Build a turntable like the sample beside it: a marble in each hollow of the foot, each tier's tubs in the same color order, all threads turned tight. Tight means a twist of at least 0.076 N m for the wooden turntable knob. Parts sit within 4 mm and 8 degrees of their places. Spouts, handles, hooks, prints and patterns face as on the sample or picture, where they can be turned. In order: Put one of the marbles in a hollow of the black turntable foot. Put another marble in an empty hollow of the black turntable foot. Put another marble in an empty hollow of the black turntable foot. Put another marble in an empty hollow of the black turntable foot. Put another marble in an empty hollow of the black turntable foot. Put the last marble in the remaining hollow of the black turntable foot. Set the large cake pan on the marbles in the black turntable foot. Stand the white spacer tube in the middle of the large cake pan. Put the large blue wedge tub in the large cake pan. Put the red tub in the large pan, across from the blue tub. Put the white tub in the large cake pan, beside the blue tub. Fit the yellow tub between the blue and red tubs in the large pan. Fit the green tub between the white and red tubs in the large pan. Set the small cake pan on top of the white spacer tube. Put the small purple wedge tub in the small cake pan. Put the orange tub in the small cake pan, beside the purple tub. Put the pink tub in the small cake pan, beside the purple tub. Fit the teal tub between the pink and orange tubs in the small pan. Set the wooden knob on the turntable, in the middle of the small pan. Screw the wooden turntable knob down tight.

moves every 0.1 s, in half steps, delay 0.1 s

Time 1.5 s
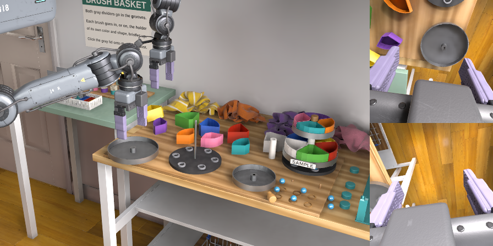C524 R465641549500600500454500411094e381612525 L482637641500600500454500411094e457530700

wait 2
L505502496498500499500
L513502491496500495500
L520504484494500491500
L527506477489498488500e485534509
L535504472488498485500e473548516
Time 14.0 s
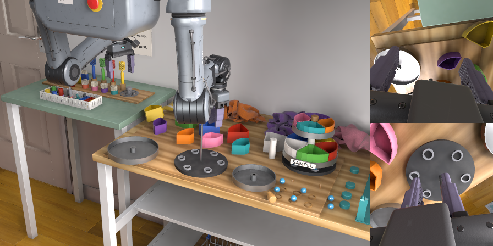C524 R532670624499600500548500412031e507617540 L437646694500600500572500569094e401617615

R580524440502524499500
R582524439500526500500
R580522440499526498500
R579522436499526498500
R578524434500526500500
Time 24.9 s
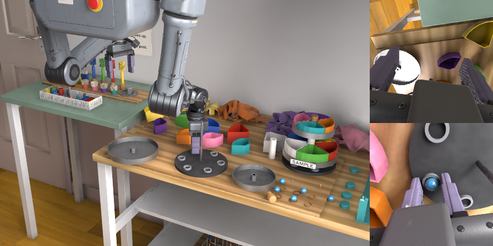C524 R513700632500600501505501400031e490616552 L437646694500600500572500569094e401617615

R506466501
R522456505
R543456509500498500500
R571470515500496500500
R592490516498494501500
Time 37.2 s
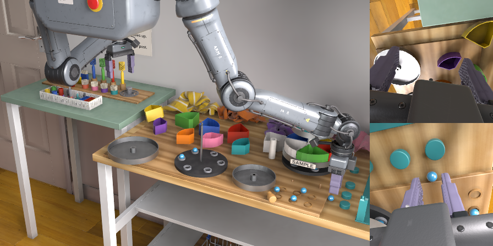C524 R623696560500600500454500411031e538610551 L437646694500600500572500569094e401617615

R500522500499500498500
R500532500
R500538500
R500532500
R501520502
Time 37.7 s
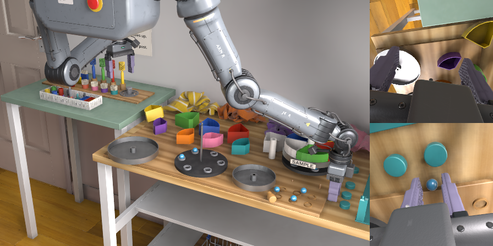C524 R622704560500600500454500411031e541609552 L437646694500600500572500569094e401617615

hold
R500502500
R499502498500500500469
hold
hold
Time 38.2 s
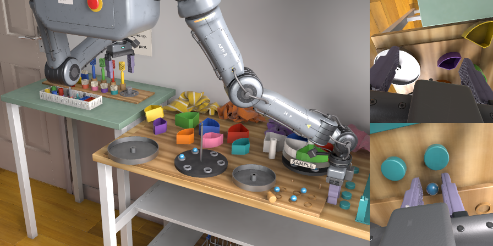C524 R623706560501600500454500411031e543607552 L437646694500600500572500569094e401617615

hold
hold
hold
hold
hold
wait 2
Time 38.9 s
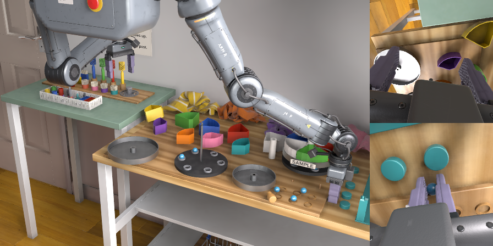C524 R623706560501600500454500411016e543607552 L437646694500600500572500569094e401617615

hold
Re502500486
Re504500476
Re505498478
R500492500
R498476501
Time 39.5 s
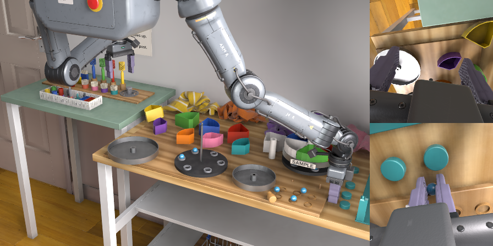C524 R623705560501600500454500411016e543608548 L437646694500600500572500569094e401616615

R491456505e466518489
R473436504500502500500
R448436506500504500500
R419460511498506501500
R399484515498506501500
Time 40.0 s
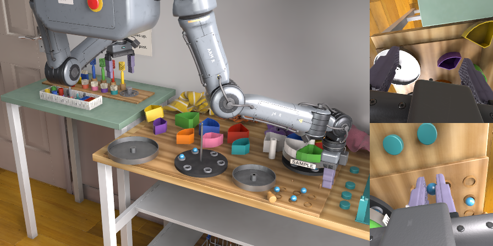C524 R614692562501600500452500412016e530613546 L437646694500600500572500569094e401617615

R392500515501506502500
R390506517501506502500
R391506518500506500500
R393506520500508500500
R395506523501508502500
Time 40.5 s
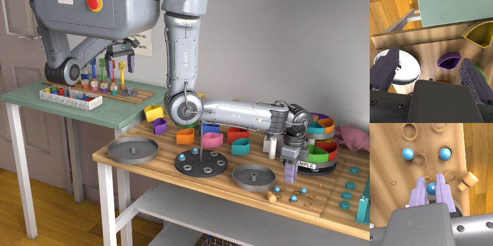C524 R581692567501600500446500416016e496617542 L437646694500600500572500569094e401617615

R396506527501506502500
R397506532500506500500e435484455
R397506534500506500500
R399506538500506500500
R401506543501508502500
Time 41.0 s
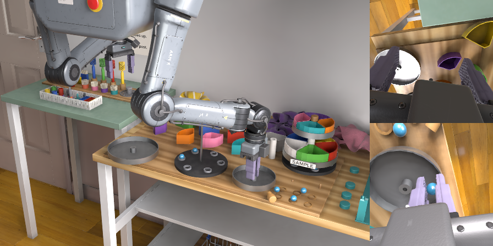C524 R553693576501600500441500419016e479612529 L437646694500600500572500569094e401617615

R403506545501506502500
R405506548500506500500
R405506551500506500500
R405504554501506502500
R403504555501506502500e534504485
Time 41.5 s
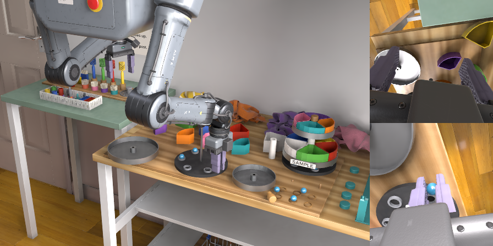C524 R526695590501600500436500424016e481610518 L437646694500600500572500569094e401617615

R411506552500506500500
R423504544500506500500
R438506535
R464512519
R488514507
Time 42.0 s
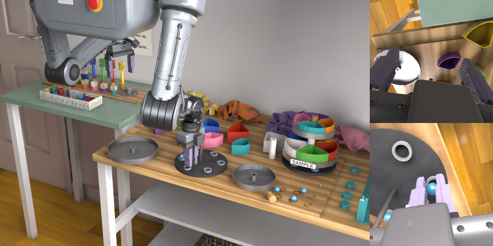C524 R507696600501600500433500426016e488612519 L437646694500600500572500569094e401617615

hold
hold
hold
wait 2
R500508500500502500500
R500514497498502501515
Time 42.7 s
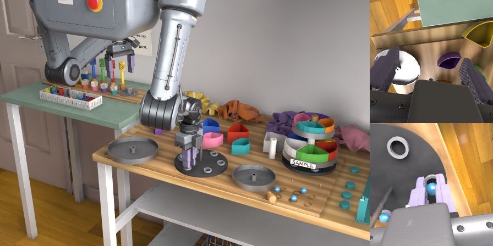C524 R507698600501600500432500426016e486612520 L437646694500600500572500569094e401617615

R500510500
hold
hold
hold
hold
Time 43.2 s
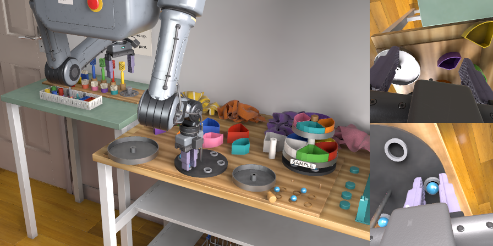C524 R507700600500600499432500427031e486612521 L437646694500600500572500569094e401617615

hold
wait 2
R502484499
R505470496
R523470487
R545476476
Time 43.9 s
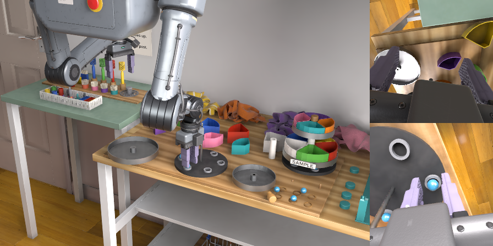C524 R508696599500600499432500427031e487612520 L437646694500600500572500569094e401617615

R569488465
R587498455500502500500
R594500450
R592500449
R594500450
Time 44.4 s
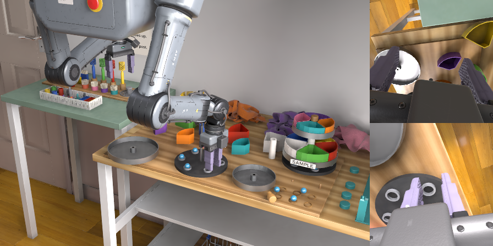C524 R532693587500600499431499427031e478610521 L437646694500600500572500569094e401617615

R595500452502502499500e490508539
R595500449e509512537
R595500446e521514539
R595500449
R592500452
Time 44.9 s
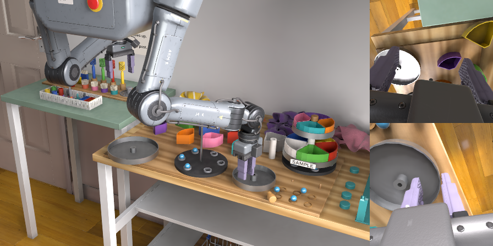C524 R558693573500600500431500428031e481613533 L437646694500600500572500569094e401617615

R594498450
R595498449499502498500
R594500450
R586500454
R565498466500502500500
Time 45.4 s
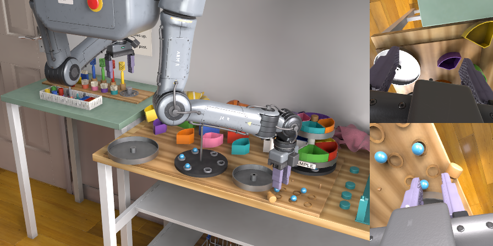C524 R581693560500600500430500428031e494617541 L437646694500600500572500569094e401617615

R541498477
R520500489
hold
R500500500
hold
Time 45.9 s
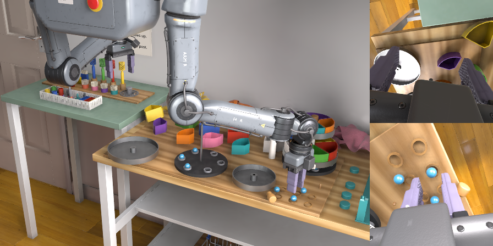C524 R589693556500600500430500429031e502618543 L437646694500600500572500569094e401617615

hold
hold
R500510500
R500522500
R500534500
R498540501
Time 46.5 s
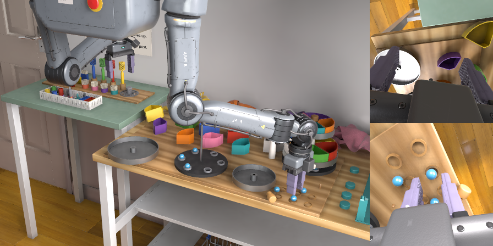C524 R589696556500600500430500429031e503618543 L437646694500600500572500569094e401617615

R498532501
R500520500
hold
R500502500
R500500500498498501469
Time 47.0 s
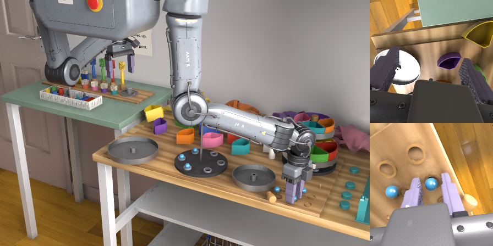C524 R589703556500600500430500429031e505617542 L437646694500600500572500569094e401617615

hold
R500500500500500500500
hold
hold
hold
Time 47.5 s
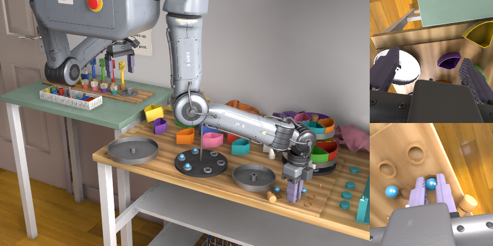C524 R589703556500600500430500428017e506617542 L437646694500600500572500569094e401617615

hold
hold
R500484500
R497468503
R487456516
R474452531
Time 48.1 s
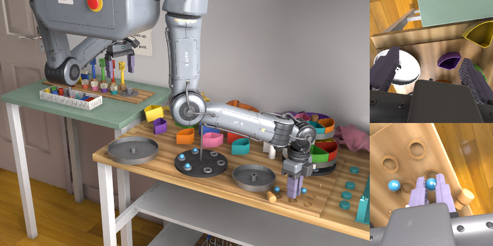C524 R589698557500600500430500428016e504617542 L437646694500600500572500569094e401617615

R456466554
R443486569
R436498577500498500500
R435500578
R434500581
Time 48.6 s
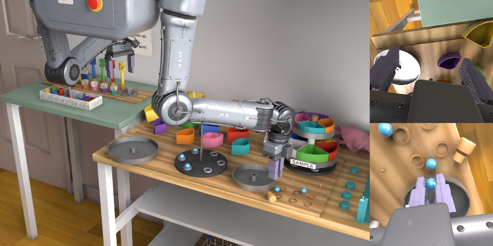C524 R573692576500600499431500428016e492617539 L437646694500600500572500569094e401617615

R436500580
R435500578
R435500578501498502500
R436500580
R436500580
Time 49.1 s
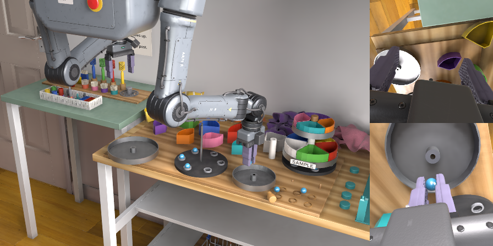C524 R554692599500600500431500427016e492616536 L437646694500600500572500569094e401617615

R435500578
R435500578500498500500e527504511
R436500580
R438502576
R444506568
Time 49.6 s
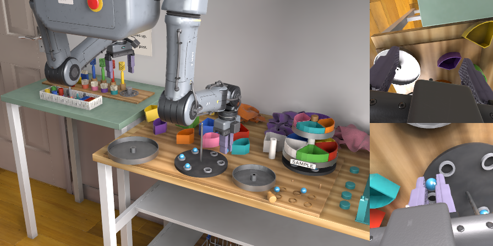C524 R538692618500600499432500427016e498617539 L437646694500600500572500569094e401617615

R457514552
R477524529
R492528512
R500518503
hold
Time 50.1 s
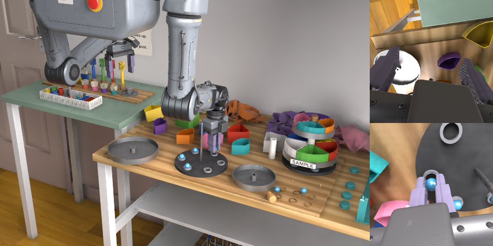C524 R530697628500600500432500427016e500617547 L437646694500600500572500569094e401617615

hold
R499500498
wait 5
R500508497
R500514497500498500515
R499510498
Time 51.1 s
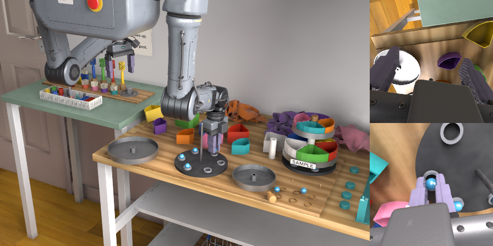C524 R530699628500600500432500427016e499617548 L437646694500600500572500569094e401617615

hold
hold
hold
hold
hold
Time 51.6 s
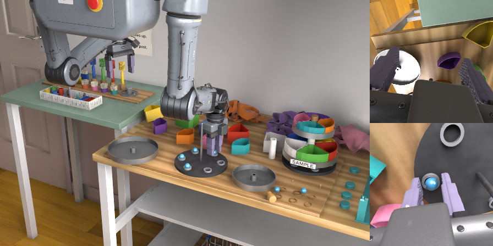C524 R530700628500600500433500426031e499617548 L437646694500600500572500569094e401617615

hold
R500486500
R505470496
R520470484
R539478469
R558488451
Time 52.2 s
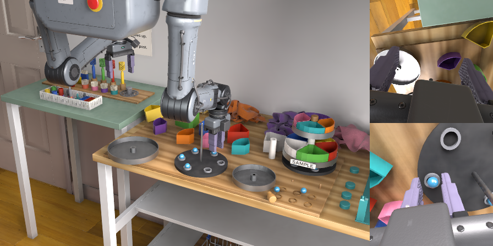C524 R533694625500600500433500426031e499617545 L437646694500600500572500569094e401617615

R572496437500502500500
R578500432
R580502430500502500500
R581500432
R578500432
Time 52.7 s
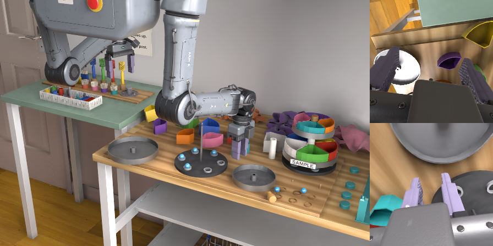C524 R554693607500600500432500427031e497617541 L437646694500600500572500569094e401617615

R578500432
R580500433499502498500
R581498432
R580500430500502500500
R578500432e538502508
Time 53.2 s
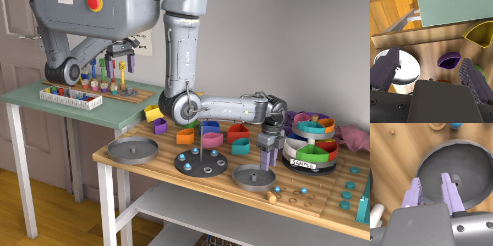C524 R576693588500600500431500428031e499617543 L437646694500600500572500569094e401617615

R580500433
R578500432499502498500
R572500439
R553500454
R535498470
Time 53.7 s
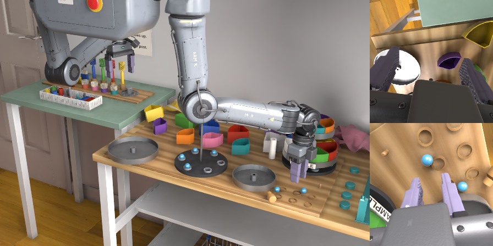C524 R597693570500600500430500429031e511617545 L437646694500600500572500569094e401617615

R516500487
R505500496
hold
hold
R500510500
R500522500
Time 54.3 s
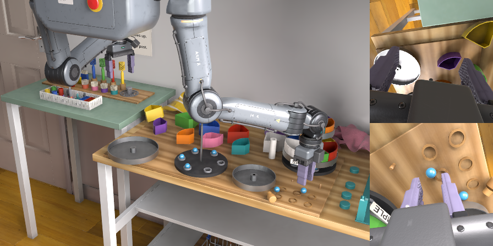C524 R600693567500600500430500429031e515617545 L437646694500600500572500569094e401617615

R500534500
R500538500
R498532501
R498520501
R500508500
